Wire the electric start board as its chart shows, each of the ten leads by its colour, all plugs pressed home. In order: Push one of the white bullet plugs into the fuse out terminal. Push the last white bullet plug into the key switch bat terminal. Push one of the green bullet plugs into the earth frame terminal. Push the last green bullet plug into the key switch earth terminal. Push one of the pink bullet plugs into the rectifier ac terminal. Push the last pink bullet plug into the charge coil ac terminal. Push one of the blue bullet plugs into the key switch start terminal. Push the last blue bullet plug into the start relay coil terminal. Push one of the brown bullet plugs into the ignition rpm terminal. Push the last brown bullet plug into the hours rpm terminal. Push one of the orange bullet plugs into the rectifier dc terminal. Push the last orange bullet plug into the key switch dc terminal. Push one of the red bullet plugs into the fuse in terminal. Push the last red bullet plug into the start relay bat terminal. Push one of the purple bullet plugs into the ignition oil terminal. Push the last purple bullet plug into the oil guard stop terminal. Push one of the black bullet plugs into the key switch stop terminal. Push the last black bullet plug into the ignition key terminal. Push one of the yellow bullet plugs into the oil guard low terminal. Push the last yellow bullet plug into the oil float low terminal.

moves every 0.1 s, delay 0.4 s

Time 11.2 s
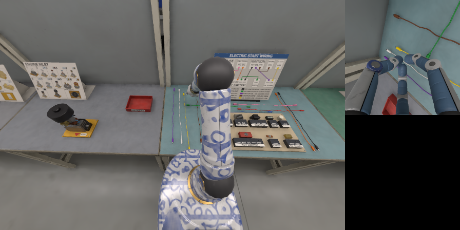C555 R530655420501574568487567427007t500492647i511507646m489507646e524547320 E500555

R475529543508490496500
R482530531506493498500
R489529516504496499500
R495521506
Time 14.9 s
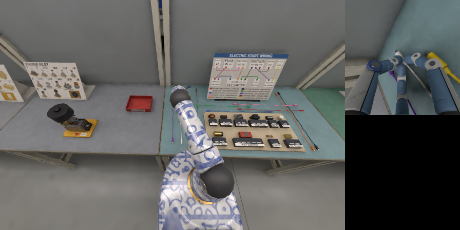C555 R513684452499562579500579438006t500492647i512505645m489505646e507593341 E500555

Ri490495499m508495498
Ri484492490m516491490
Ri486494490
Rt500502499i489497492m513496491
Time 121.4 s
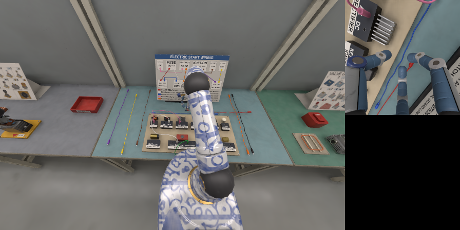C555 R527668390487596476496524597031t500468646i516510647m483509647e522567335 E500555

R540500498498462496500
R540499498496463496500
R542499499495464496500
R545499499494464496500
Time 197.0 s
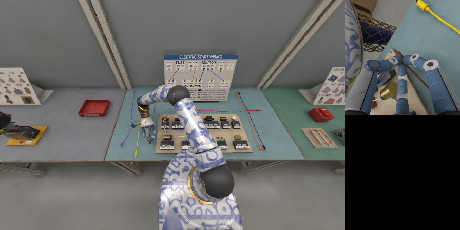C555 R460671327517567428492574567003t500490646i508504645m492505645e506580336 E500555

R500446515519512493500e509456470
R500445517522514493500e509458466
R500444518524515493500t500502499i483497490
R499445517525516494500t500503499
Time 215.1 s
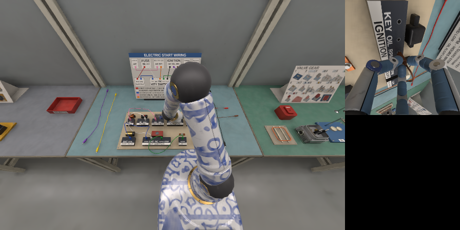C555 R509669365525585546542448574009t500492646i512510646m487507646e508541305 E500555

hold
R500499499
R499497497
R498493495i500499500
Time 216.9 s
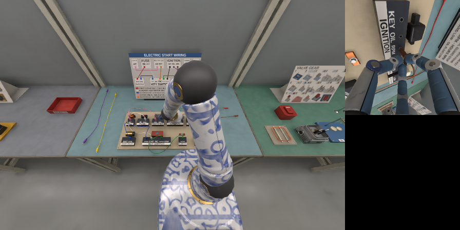C555 R508666363525586545542448575008t500492646i512507647m488507647e510539304 E500555

R502503502
Rt500500501
Rt500499502
Ri500499499
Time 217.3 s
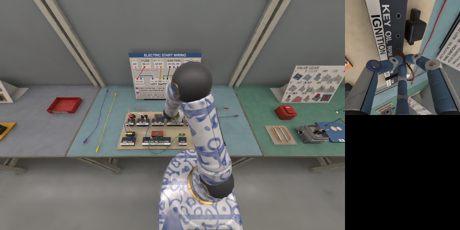C555 R511669366526586545542449575008t500492646i512507647m488507647e509541307 E500555

Ri500498499
Ri492494496m508495497
Rt500500499i484490490m516491490
Rt500501498m515491490
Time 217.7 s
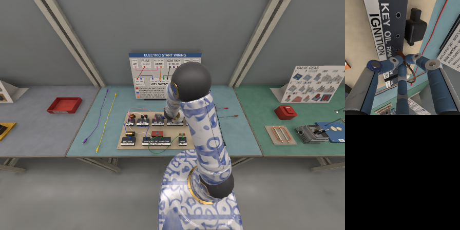C555 R511670366525586545541448575008t500492648i512507646m488507647e509542307 E500555

Rt500502497m516492489
Rt500504497m517494489
Rt500506496i487494492m517495489
Rt500508497
hold
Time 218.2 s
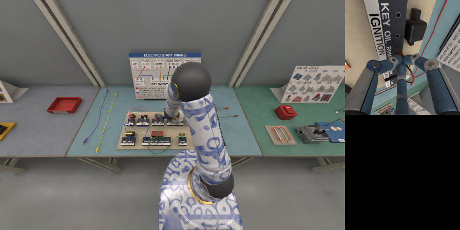C555 R511669366525586545541448575003t500490647i509504645m492502644e509542307 E500555

hold
hold
R499505499t500502500
R498509498
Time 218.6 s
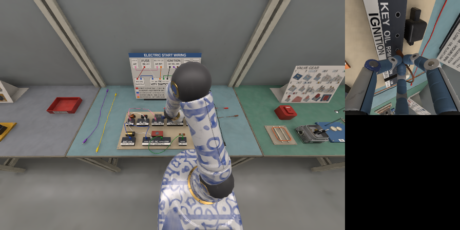C555 R511669366525586545541448575002t500491646i510503645m493502644e509542307 E500555

R497511498m516493489
R498511499t500502500e491507504
R499511500i490494495
R501508500t500501500
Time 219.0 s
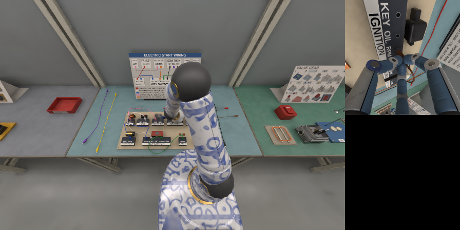C555 R511670366525585545541448575002t500492647i510505645m493504644e508542307 E500555

R501508500
hold
R501504501t500499499
R501501502t500498499i491495496
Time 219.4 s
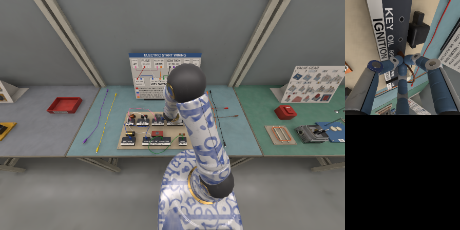C555 R510672366525585546541448575002t500493647i511506645m493505644e506543308 E500555

R501498502
R501496501t500500499i491498497m515493490
Rt500502499m515495491
R500498500t500504499m513496492
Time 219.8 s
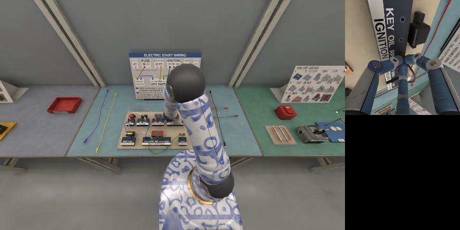C555 R510671366525585546541448575003t500492647i511505645m494504644e506543307 E500555

hold
hold
hold
Rt500502500i502501500m493504503
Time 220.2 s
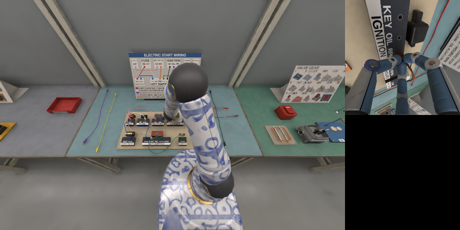C555 R511670366525586545541448575002t500490647i512503645m496501642e507542307 E500555

Ri504502500m489506503
Ri505503500
Rt500503499i503502500m492504502
Rt500504497i499500500m499501500
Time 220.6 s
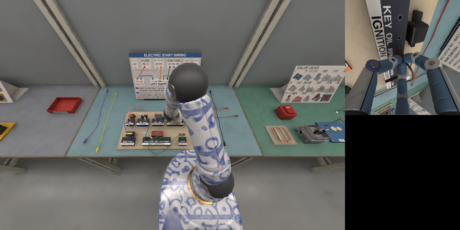C555 R511670366525586545541449575002t500490647i512503646m496502643e507542307 E500555

Rt500505497i498499500m502499500
Rt500506496
hold
Rt500503499i499499500
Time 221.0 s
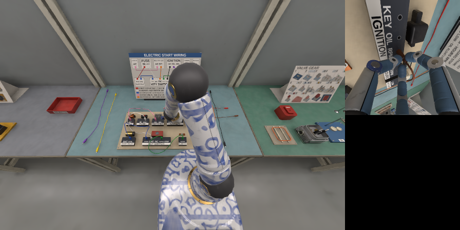C555 R511670366525586545541449575013t500491647i517505646m485508646e507542307 E500555

Rt500499501
Rt500496504
Rt500492505
Rt500490506
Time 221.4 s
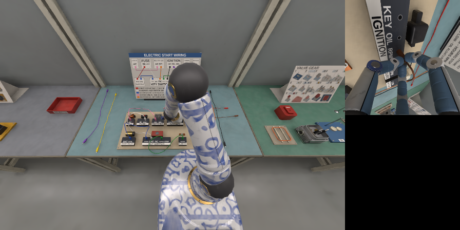C555 R511670366525586545541448575006t500495645i514504646m487506646e507542307 E500555

R500498500t500488505
R499492498t500495501
R500483494t500504497i499501500
R504477493500499499500t500507496i499502500
R523482498497495495500t500506497i498502501m501500501
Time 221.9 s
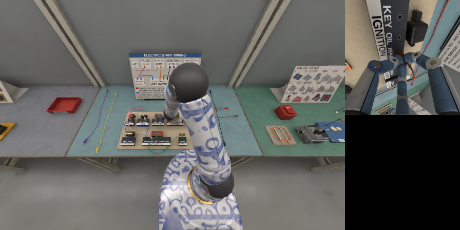C555 R511670366525586545541449575012t500487650i514504646m488506646e508542306 E500555

R543491504494489490500i499502501
R553499508490483484500i499501501
R553503509488479481500t500501500
R549505510486477480500
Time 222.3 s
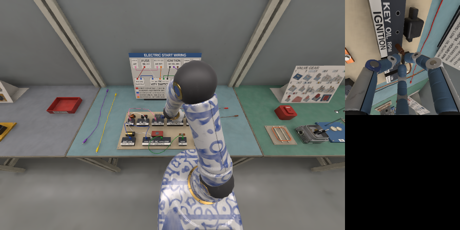C555 R512663364526585545539448576010t500489648i513505646m488506646e513537301 E500555

R547504509485477479500
R545504508484476479500
R543504508482476479500
R541504508481476480500
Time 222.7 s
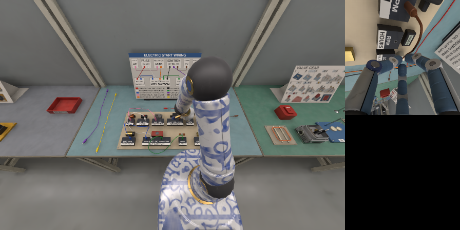C555 R537663368536585539500458591008t500492647i512506647m488506647e519537305 E500555

R542504508480476480500
R541503508479476481500
R541503508478476481500
R541504508478477482500
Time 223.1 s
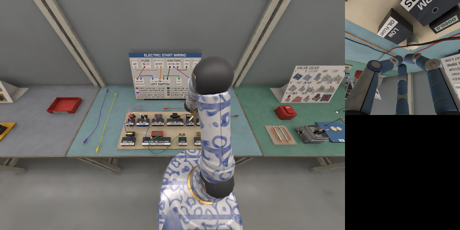C555 R553664371547582533463484592007t500492647i512506647m488506647e523541313 E500555

R541504508477478483500
R542504508476478483500
R544504508476479484500
R546504508475480485500
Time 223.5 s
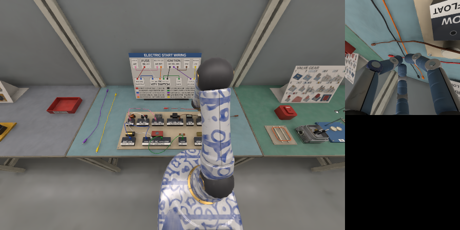C555 R572666374558577527435525571007t500492647i512506647m488506647e527547320 E500555

R548504509475481485500
R550506510477483487500
R549510509480485489500
R537517507486490492500
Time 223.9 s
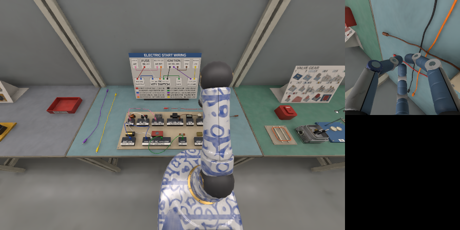C555 R593668378570569519429564527007t500492647i512506647m488506647e533554328 E500555

R522523504493495495500
R508520502497497498500
R501513501
hold
